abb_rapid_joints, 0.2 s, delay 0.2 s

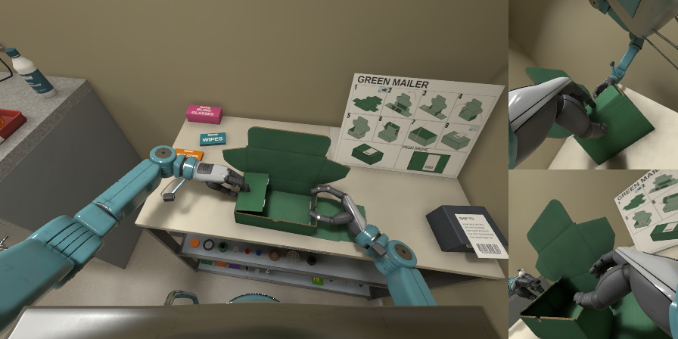R joints -14 12 5 92 116 -44 -35, 388 -168 81, 26 94 -20, 96 -23 18, 50, tips 23 15 124, 21 80 125, 5 80 125. L joints 36 21 -42 62 117 -74 -99, 426 42 85, -10 -65 -76, 12 75 -65, 25, tips 15 -19 125, 15 -75 125, 6 -44 74. Torso joints 378. Base. Head 0 54. Camera 117 1 624, 58 0 -81, 0 -100 0
T_ROB_R: MoveAbsJ [-14.2,12.2,4.6,91.9,116.0,-43.7,-35.2], vmax, fine, tool0;
T_ROB_R: g_MoveTo 49.7;
T_ROB_R: Set_thumb [23.2,15.5,123.9];
T_ROB_R: Set_index [21.1,80.4,124.9];
T_ROB_R: Set_middle [5.4,79.9,125.1];
T_ROB_L: MoveAbsJ [36.4,20.9,-41.6,61.6,116.7,-74.1,-99.1], vmax, fine, tool0;
T_ROB_L: g_MoveTo 25.0;
T_ROB_L: Set_thumb [15.5,-19.1,124.7];
T_ROB_L: Set_index [15.1,-74.7,125.4];
T_ROB_L: Set_middle [6.2,-43.6,74.1];
Set_torso [377.7];
Set_base [0.0,0.0,0.0];
Set_head [-0.1,54.5];

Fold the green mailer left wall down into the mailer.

T_ROB_R: MoveAbsJ [-13.8,11.4,4.2,88.9,120.1,-44.2,-42.0], vmax, fine, tool0;
T_ROB_R: g_MoveTo 9.7;
T_ROB_R: Set_thumb [17.7,44.6,117.8];
T_ROB_R: Set_index [20.2,61.6,122.1];
T_ROB_R: Set_middle [4.6,70.1,123.0];
T_ROB_L: MoveAbsJ [39.0,21.5,-46.1,66.2,110.0,-70.4,-91.9], vmax, fine, tool0;
T_ROB_L: g_MoveTo 23.7;
T_ROB_L: Set_thumb [15.5,-21.1,124.7];
T_ROB_L: Set_index [15.1,-73.7,125.4];
T_ROB_L: Set_middle [6.1,-43.6,74.3];
Set_torso [376.5];
Set_base [-0.1,0.0,0.0];
